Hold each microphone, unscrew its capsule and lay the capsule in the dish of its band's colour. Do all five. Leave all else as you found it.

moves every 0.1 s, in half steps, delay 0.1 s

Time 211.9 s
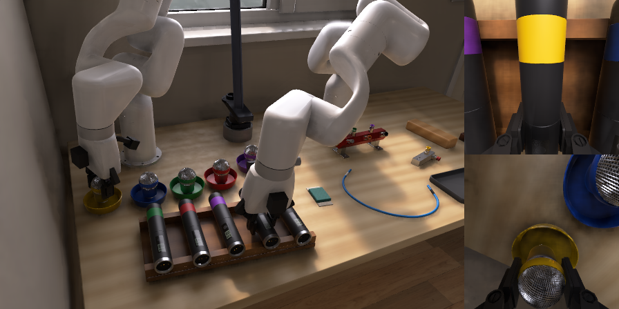C532 R426635423489599506576512436047e460513501 L522638397493599508596505529035e591538468

L500504500
R500502500
hold
hold
R500500500500500500525 L500500500500500500523
hold
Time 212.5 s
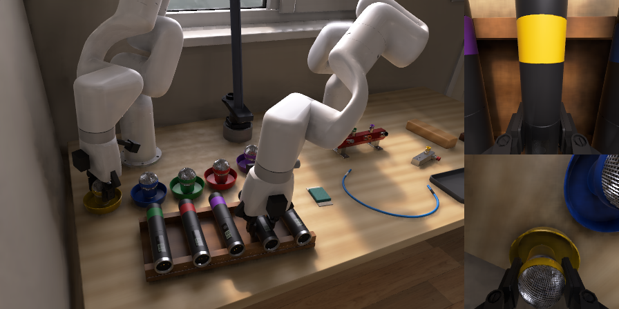C532 R427637423489599505576512436047e459512498 L522639397493599508596505529035e591539468

hold
hold
hold
hold
hold
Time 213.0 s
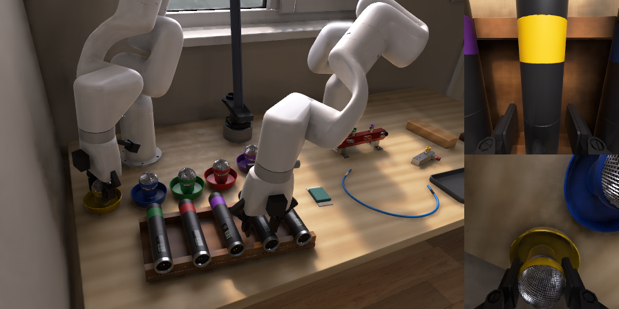C532 R427637423489599505576512436049e459512498 L522639397493599508596505529058e591539468

hold
hold
hold
R498500500
R495500503
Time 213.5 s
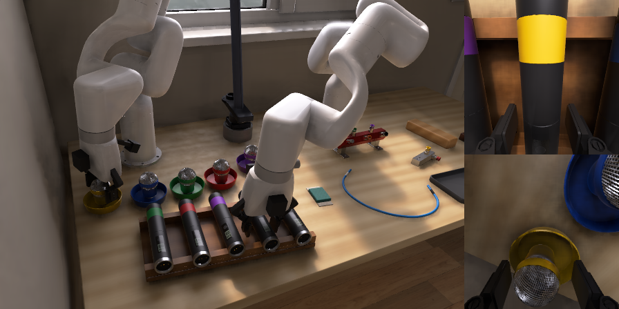C532 R427637423489599506576512436072e459512498 L522639397493599508596505529058e591539468

R491496505 L500496500
R495472503 L502470500
R503438496 L502438500
R512398490e542554590 L502396498
R513380492e541558582 L502380502
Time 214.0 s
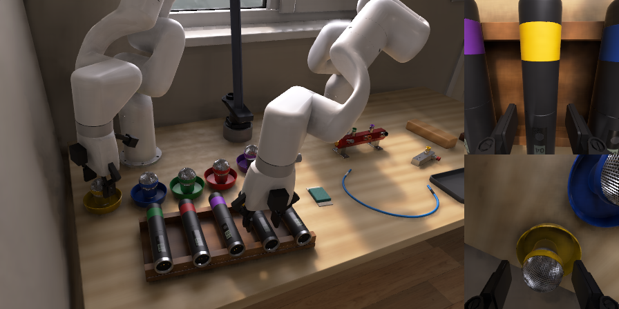C532 R426631424489599505576511436072e462515505 L523634397493599508596505529058e591536469

R511394494e530544554 L502392500
R506426499 L500428500
R502464500 L502470500
L500488500
hold
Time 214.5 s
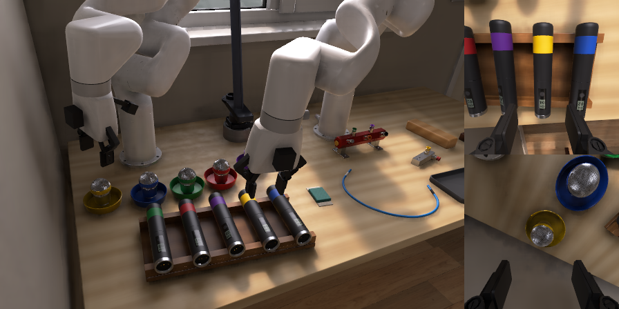C532 R428610423489599505576511436072e469525519 L523612397493599508596505529058e592529475

hold
hold
hold
hold
hold
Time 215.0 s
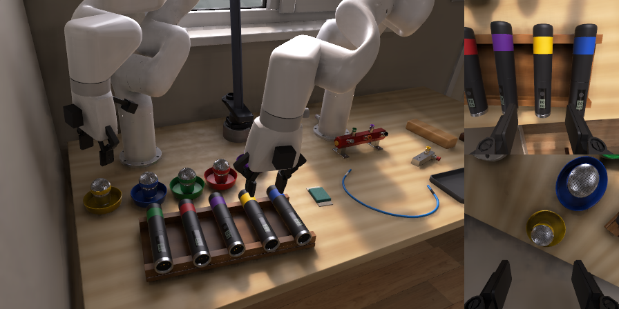C532 R428610423489599505576512436072e468525518 L523612398493599508596505529058e592529475

hold
hold
hold
hold
hold
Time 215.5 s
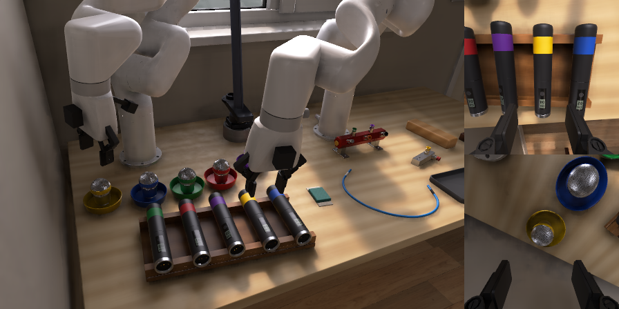C532 R428610423489599505576512436072e468524518 L523612398493599508596505529058e592529475

done
